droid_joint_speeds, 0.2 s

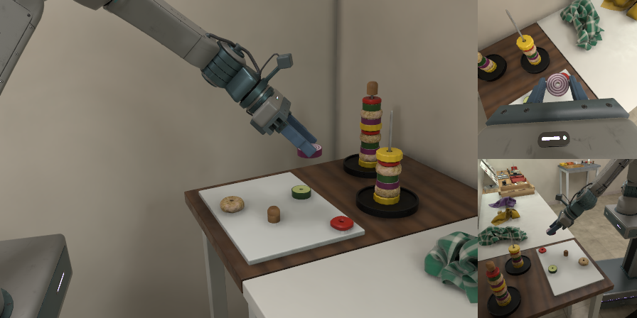R joints -59 39 -28 96 -43 30 -88, 629 291 177, 67 -22 -71, -30 -95 1, 47. Torso joints 541. Camera 395 -552 494, 11 93 -36, 99 -14 -6

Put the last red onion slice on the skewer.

[0.68, -0.01, 0.60, -0.58, 0.15, -0.09, -1.04, 0.58, 0.000]
